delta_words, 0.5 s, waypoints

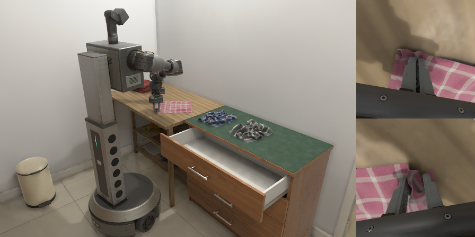R -190 876 2103, 0 100 0, -100 0 -3, 26. L -183 871 2294, 0 100 0, 100 0 2, 2. Base. Camera 1670, -1 41 91, 100 2 0

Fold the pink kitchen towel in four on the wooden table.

R right 8 down 3 tipaway 0 close 13 L right 0 open 1
